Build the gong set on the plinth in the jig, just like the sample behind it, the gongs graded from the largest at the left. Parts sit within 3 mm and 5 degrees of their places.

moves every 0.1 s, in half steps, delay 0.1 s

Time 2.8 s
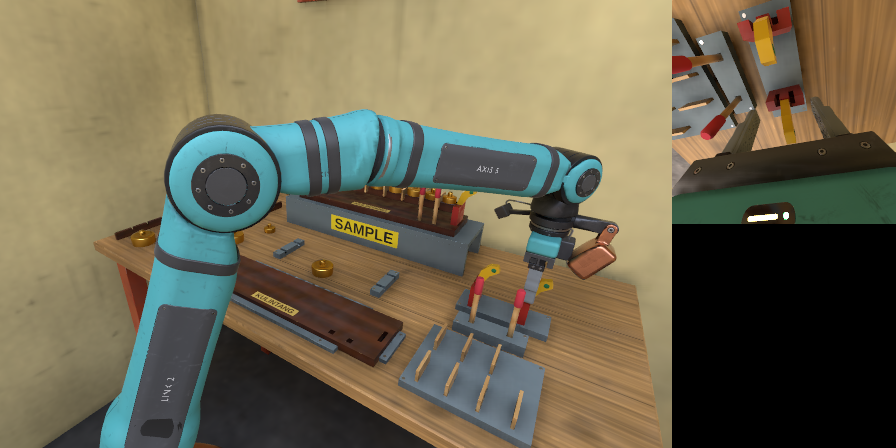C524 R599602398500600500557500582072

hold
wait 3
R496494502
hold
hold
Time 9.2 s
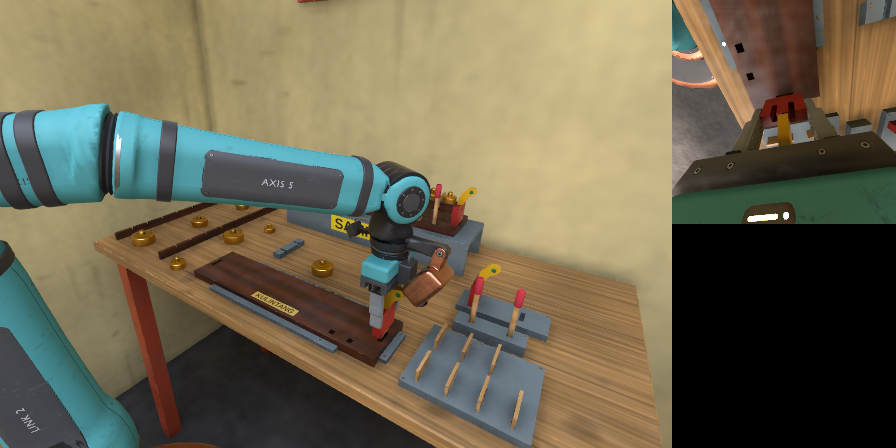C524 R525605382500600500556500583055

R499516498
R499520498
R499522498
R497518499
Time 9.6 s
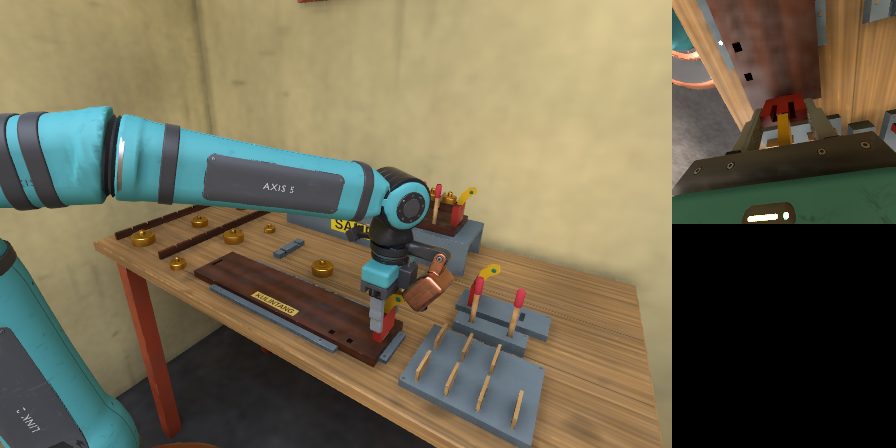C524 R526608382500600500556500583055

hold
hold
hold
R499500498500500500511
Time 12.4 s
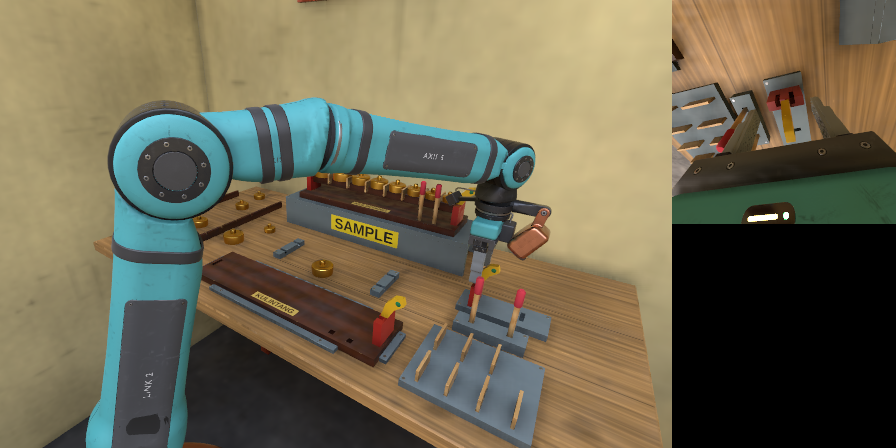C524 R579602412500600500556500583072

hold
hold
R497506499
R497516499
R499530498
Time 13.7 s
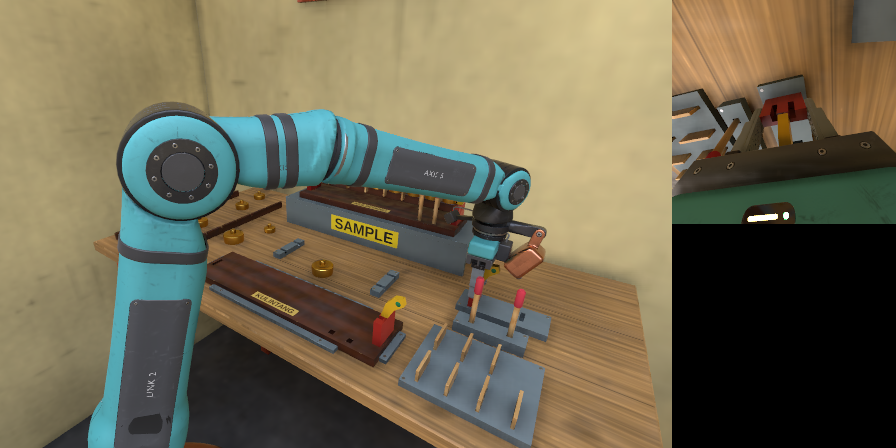C524 R579611412500600500556500583055

R497496499500500500490
R497482499500500500490
R494464501500498500500
R468448507500482500500
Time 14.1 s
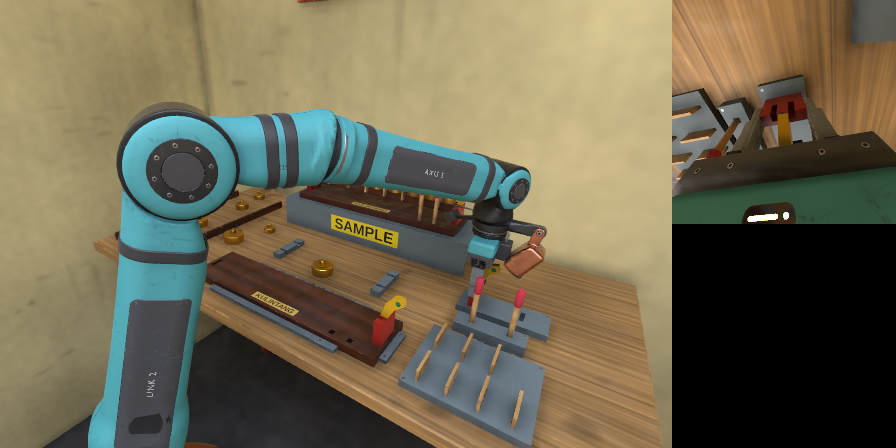C524 R579609412500600500556500583055

R437444514500464500500
R401448523500444500500
R377460529500428500500
R364472533500420500500
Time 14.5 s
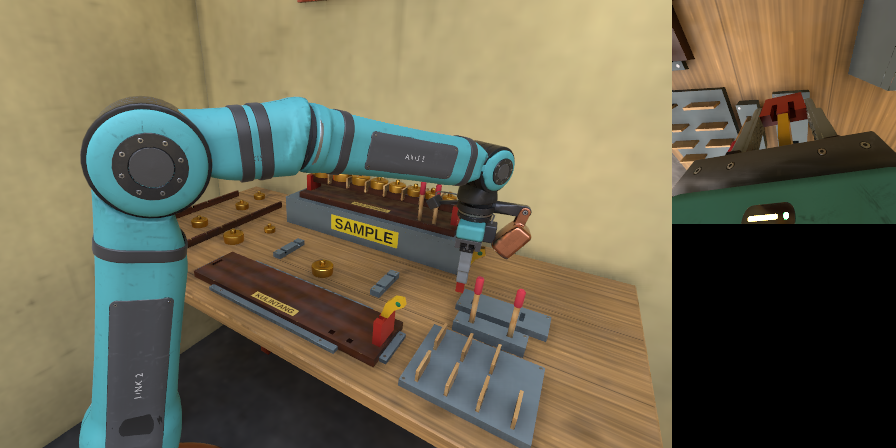C524 R566601415500600500532500595055

R358478533500416500500
R356482534501414502500
R354486535501414502500
R354488535501414502500
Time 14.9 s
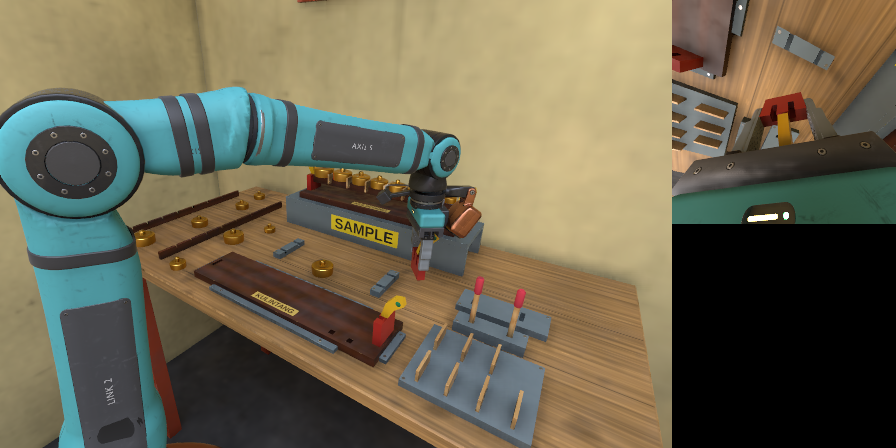C524 R542598421500600499483501599055

R354490535501414502500
R353490533501414502500
R355492532501414502500
R353494533501414502500
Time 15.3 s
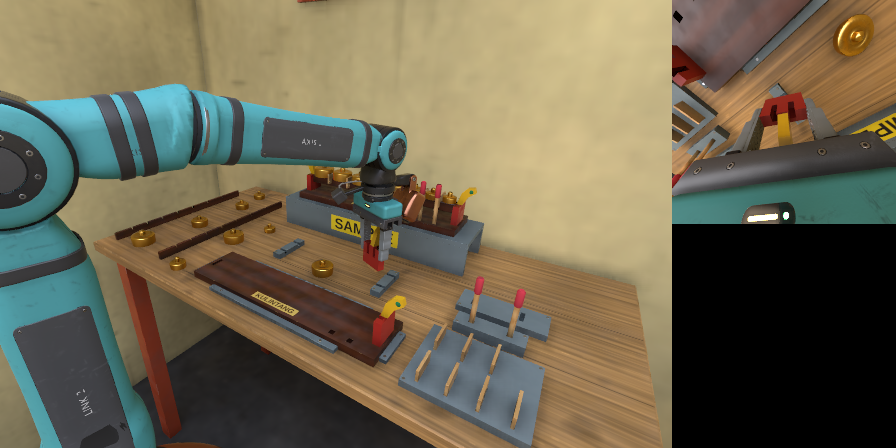C524 R518597427501600499438501579055

R353496533501414502500
R354496535501414502500
R356496534501414502500
R356498534501414502500
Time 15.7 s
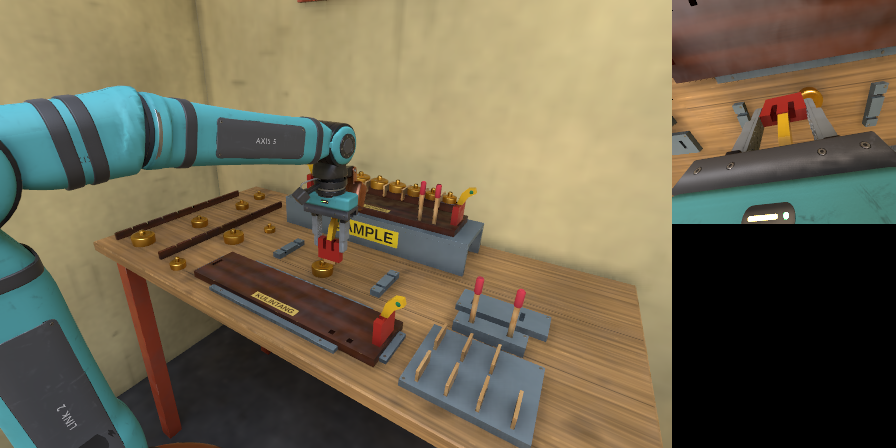C524 R494596433501600499408501539055

R356500534501414502500
R353500533501414502500
R353502533501414502500
R353504533500414504500
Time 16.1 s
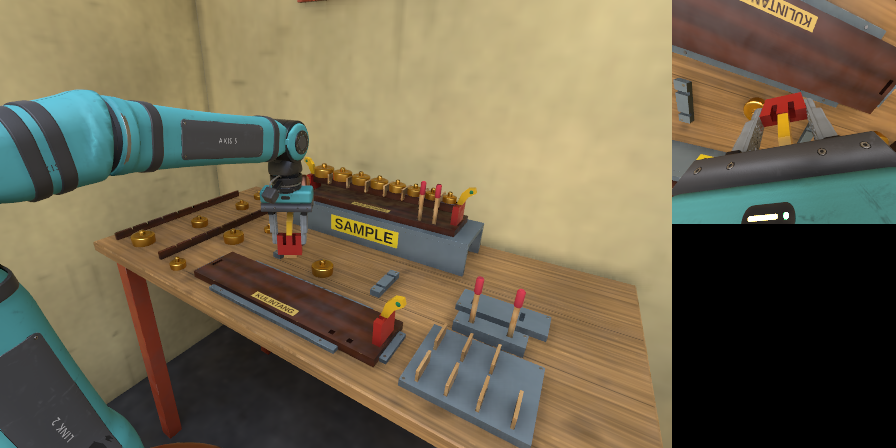C524 R470597439501600499400501491055

R354506535500414504500
R354510535499414503500
R356514534501414502500
R364518533501418502500
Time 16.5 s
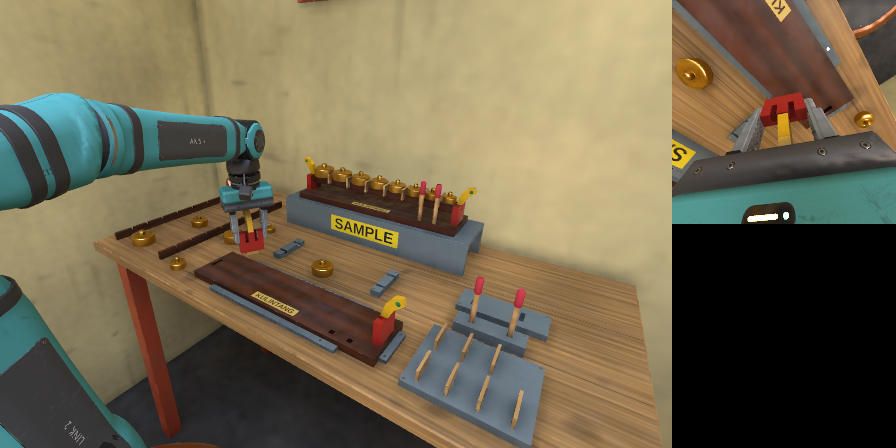C524 R447599444501600499417501444055

R376524530502426504500
R407530523499446503500
R440534513499466503500
R470526506
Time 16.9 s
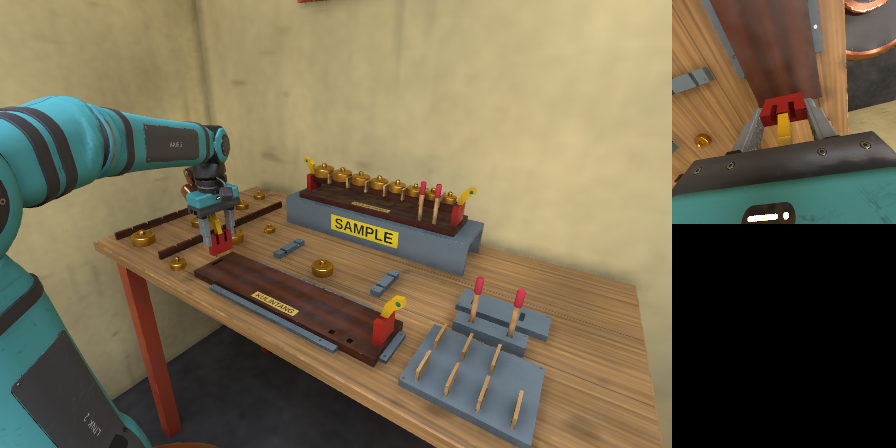C524 R431602448501600499440500420055

R487514501501494502500
hold
hold
hold
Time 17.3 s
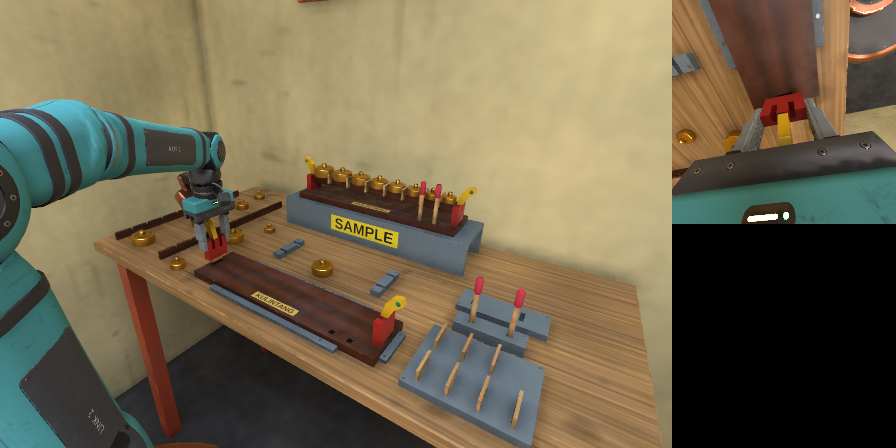C524 R428605449500600499444500417055

R497502499
R497504499
R497510499
R499514498
R499520498
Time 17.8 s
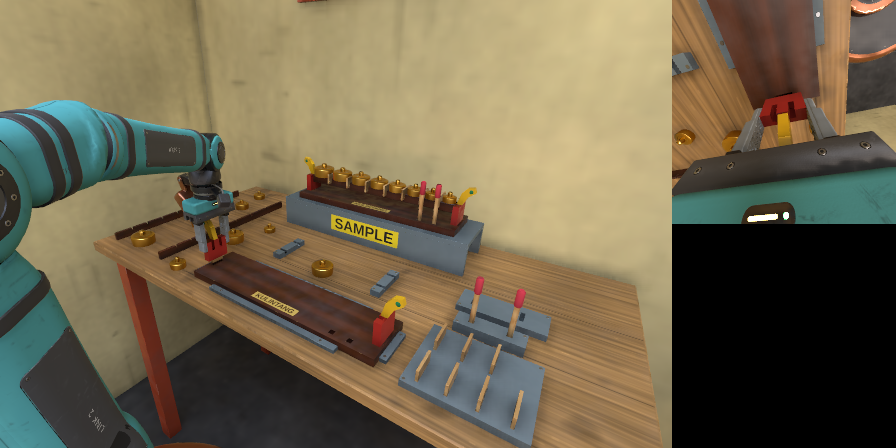C524 R428606449500600499443500418055

R499522498
R499518498
hold
hold
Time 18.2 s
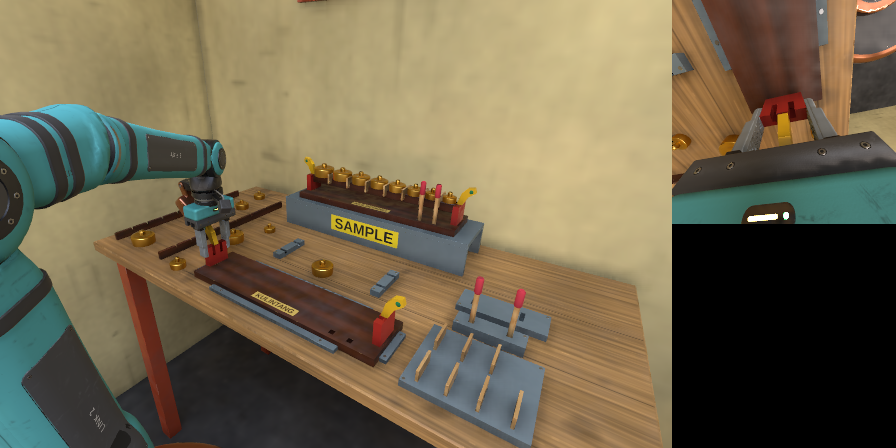C524 R428610449500600499443500418055

hold
R499500498500500500511
hold
hold
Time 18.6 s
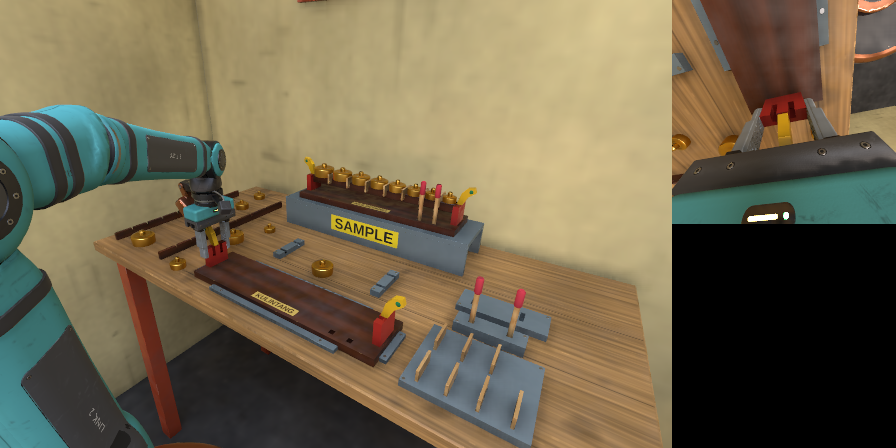C524 R428610449500600500443500418056

hold
R499488498
R499472498
R498446501
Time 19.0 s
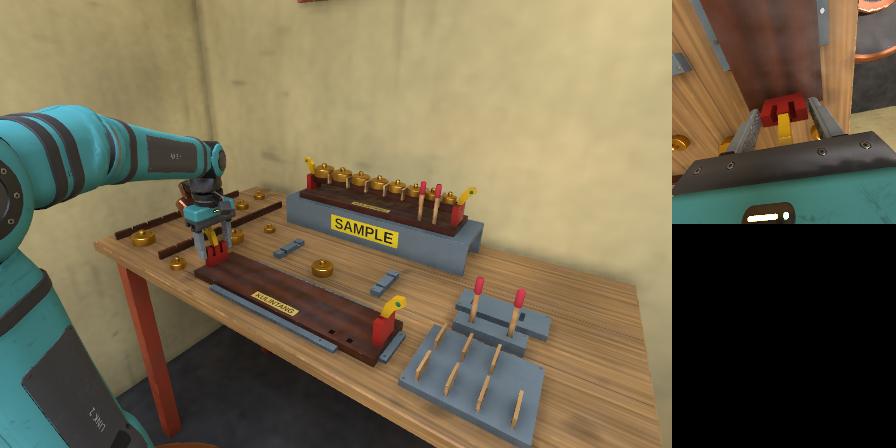C524 R428610449500600500443500418066

R496418502500502500500
R488396514500508500460
R477384532500518500500
R464390557500530500500
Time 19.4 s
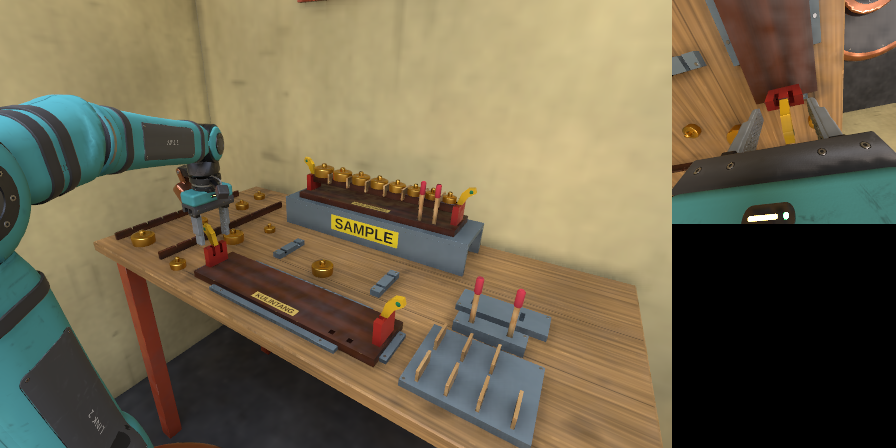C524 R427596450500600500441500419040

R452410575500540500500
R443436590500546500500
R439460596500550500500
R437478597500550500500
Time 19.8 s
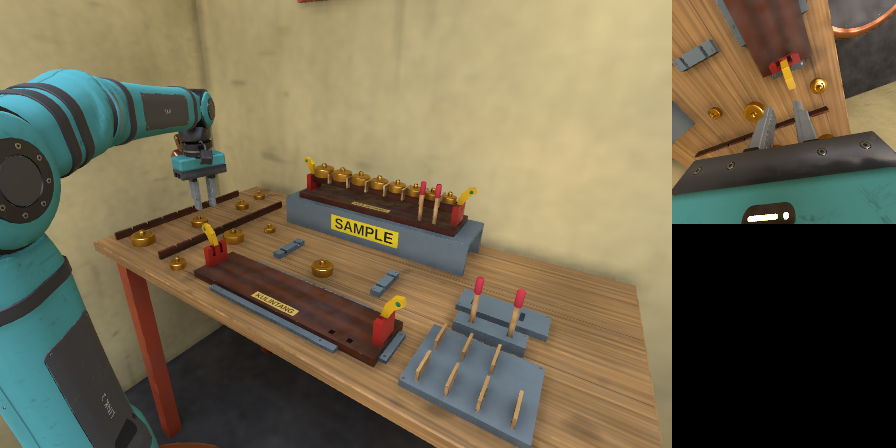C524 R420582463500600500425500434026

R437492597500550500500
R439500596500550500500
R439508596500550500500
R439514596500550500500
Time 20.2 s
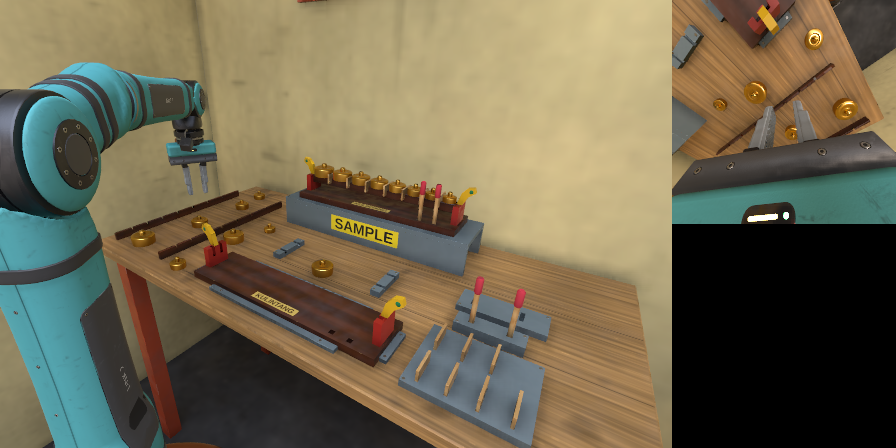C524 R410581479500600499409500458026

R439520596503550501500
R439524596503550501500
R438528594503550501500
R439532596500550500500
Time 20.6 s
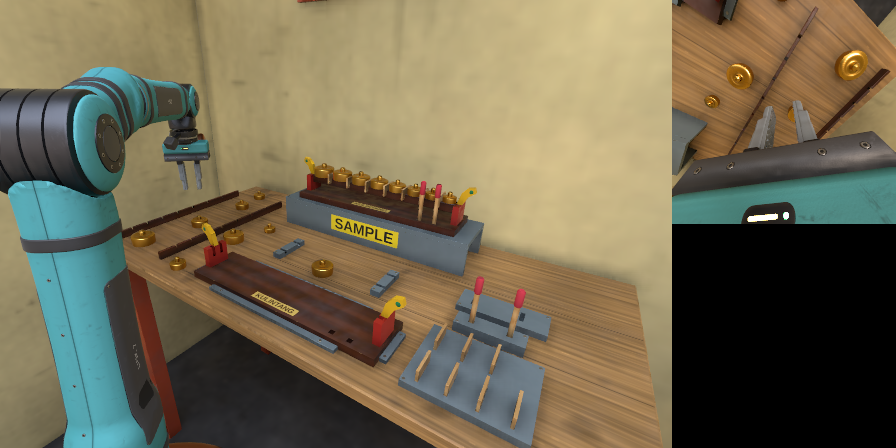C524 R400584496500600500401500486026

R439538596500550500500
R439542596500550500500
R439546596502550499500
R438552594503550501500
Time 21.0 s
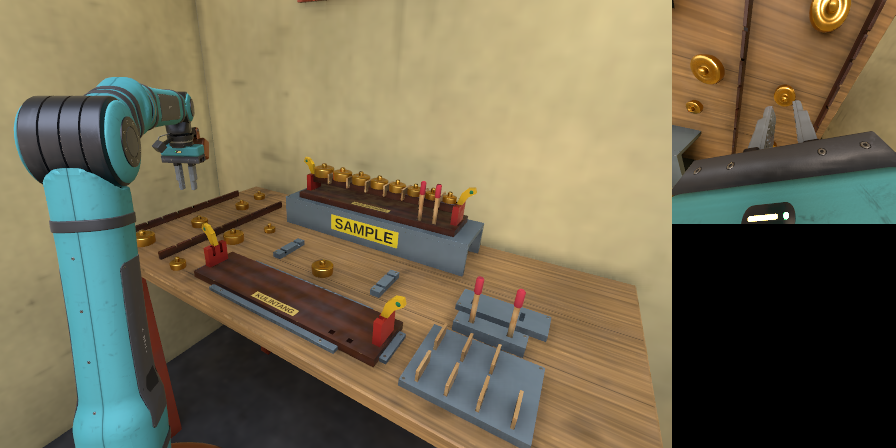C524 R390591512500600499401500516026

R438560594503550501500
R441566591503548501500
R447574584500544500500
R458572564500534500500
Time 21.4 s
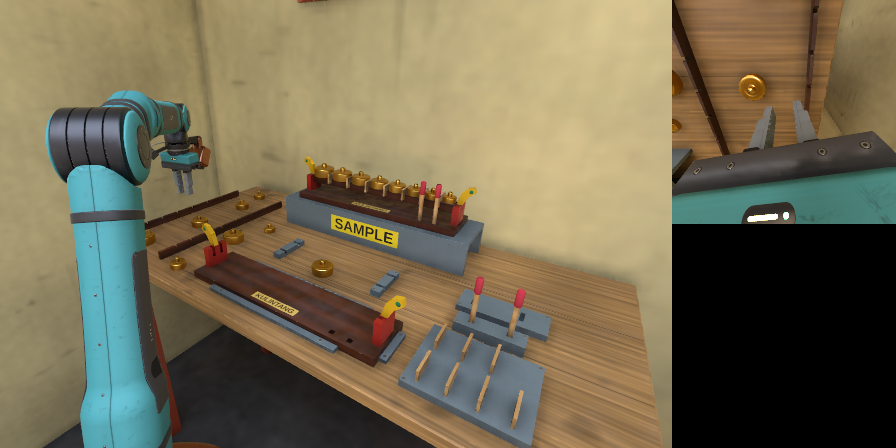C524 R380601528500600500410500543026

R472564541502522499500
R486546519502512499500
hold
hold
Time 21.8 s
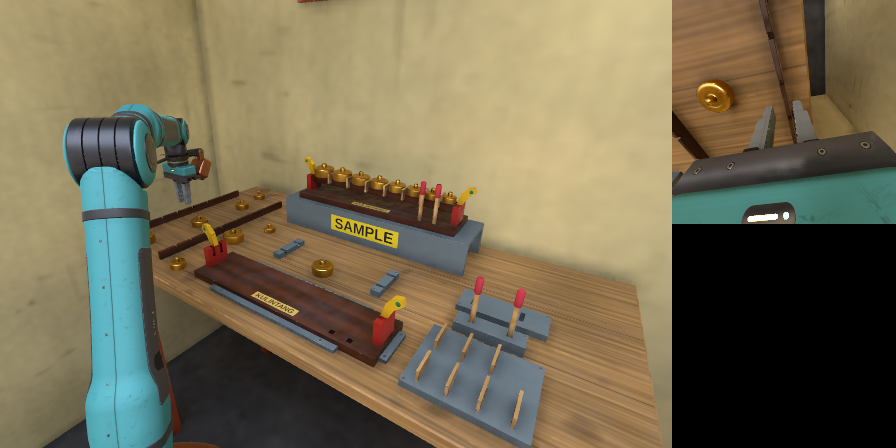C524 R375612535501600500416501554026

hold
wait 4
R500496496
hold
hold
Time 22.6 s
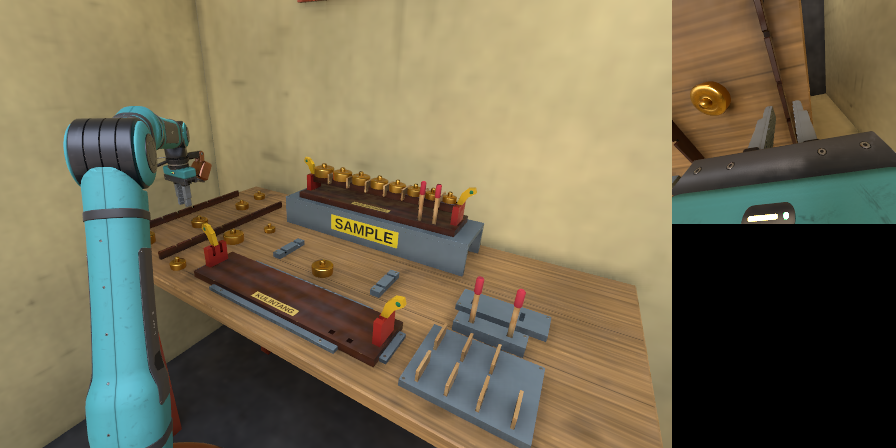C524 R375613535500600500416500554026

hold
R499506498
R498516496
R498526496
R498530496
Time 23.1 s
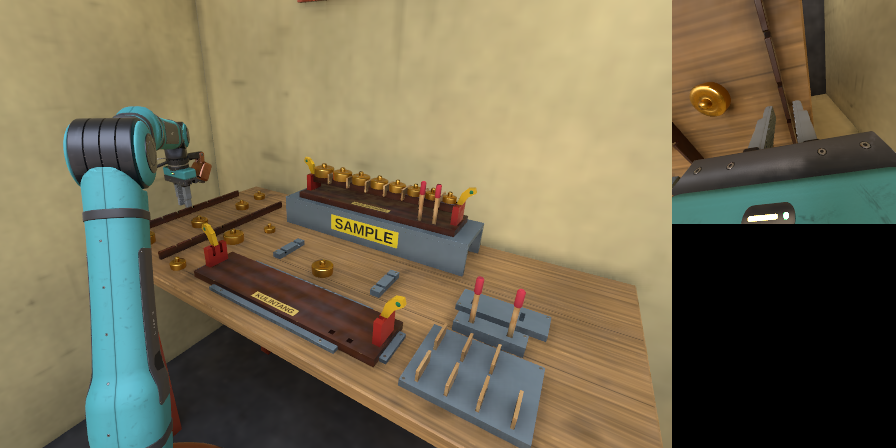C524 R375614535500600500416501554026

R499528498
R499522498
R499512498
R499504498
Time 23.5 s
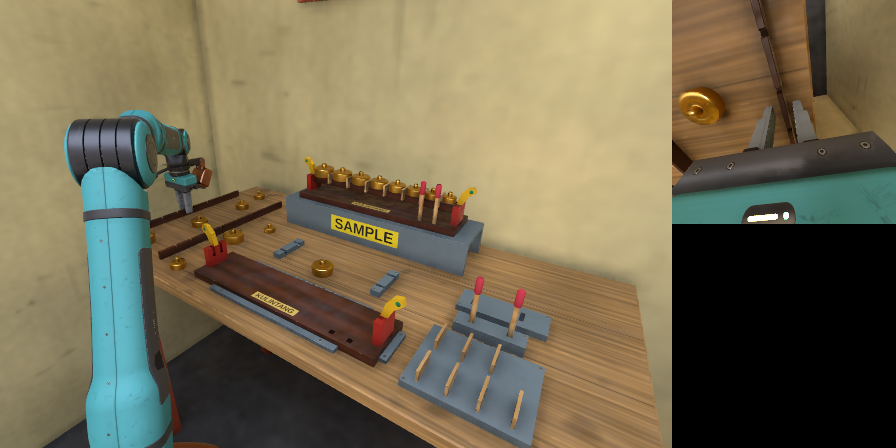C524 R375619535501600500416501554026

hold
R499498498501500502474
hold
hold
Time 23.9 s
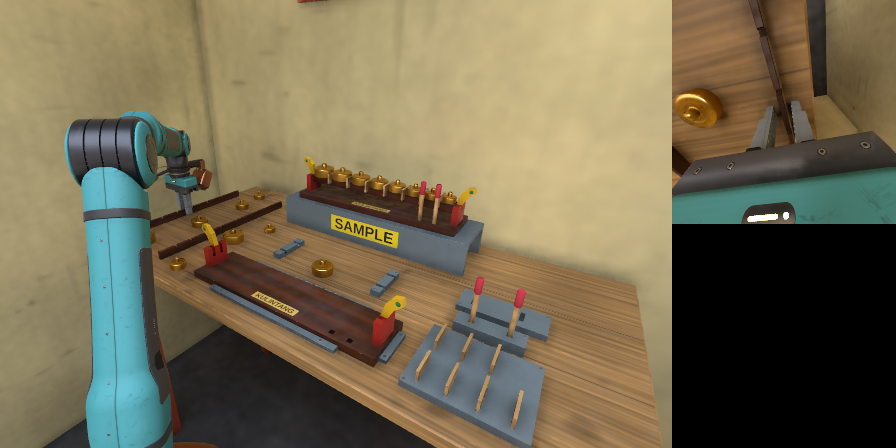C524 R375620535500600500416500554006

R501496497500500500500
R500494496
R498480496
R500462496
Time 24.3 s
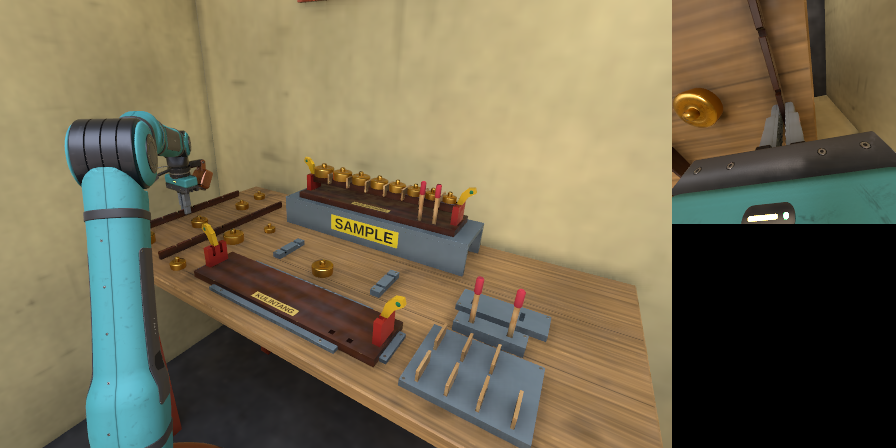C524 R375619535500600500416500554006

R505434491500498500500
R514412481500494500500
R532398462500486500500
R547394443500480500500
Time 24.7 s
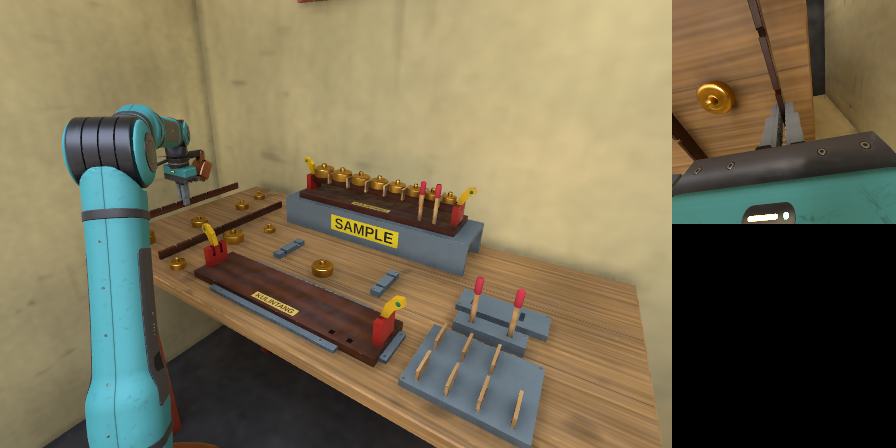C524 R377607533500600500414500552006

R563404425500472500500
R575416411500468500500
R582432403500464500500
R586444397499462498500
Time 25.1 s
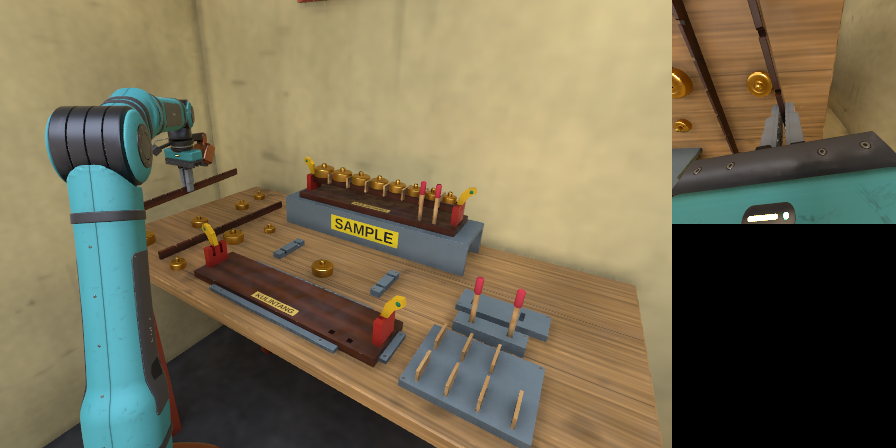C524 R389593520499600500407499536006

R589454394499462498500
R591460393499462498500
R593466392500460500500
R592472390500460500500
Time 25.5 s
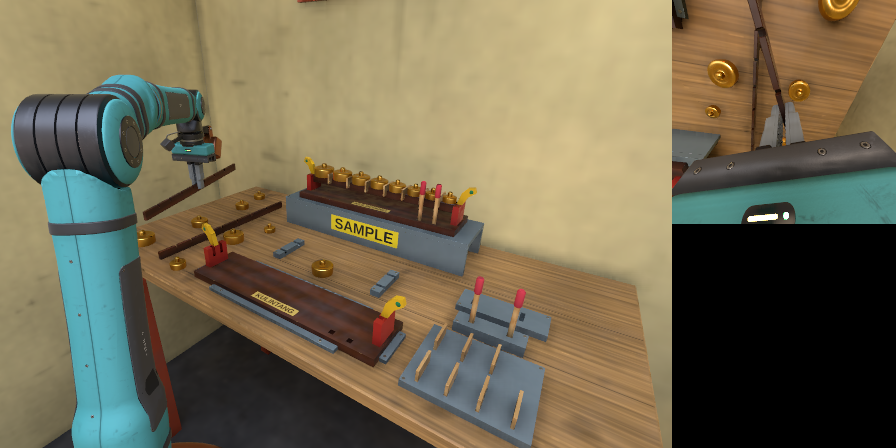C524 R404586503500600500401500514006

R594478390500460500500
R594482390499460498500
R594484390499460498500
R594488390499460498500
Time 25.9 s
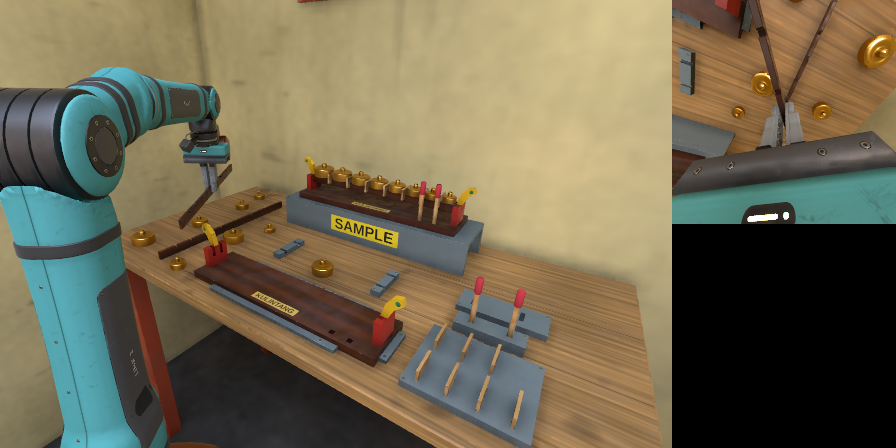C524 R420583485500600500400500491006

R594492390500460500500
R594494390500460500500
R594496390501460497500
R594500390501460497500
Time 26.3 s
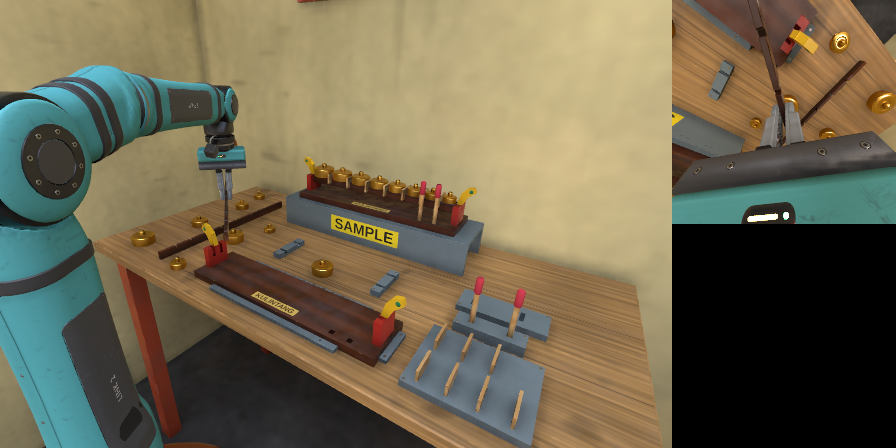C524 R436583467499600500405499468006

R594502390499460498500
R594504390499460498500
R596506389499460498500
R596510389499460498500
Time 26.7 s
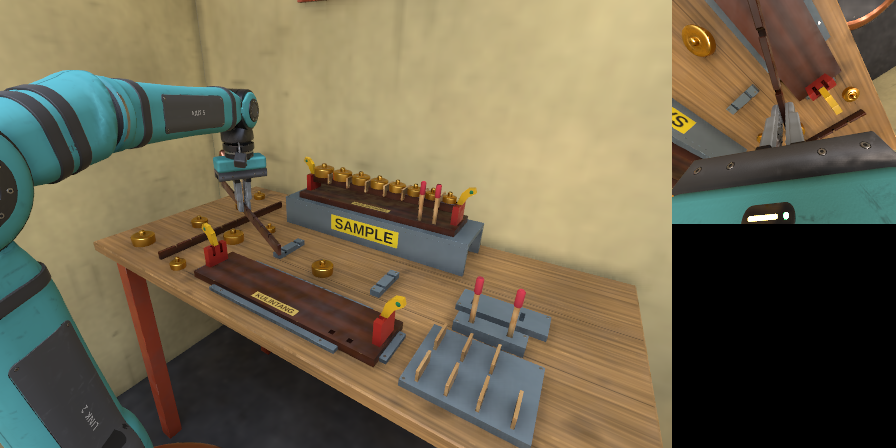C524 R452584449500600500416500446006

R594514390499460498500
R595518391499460498500
R593522392499460498500
R590530396499462498500
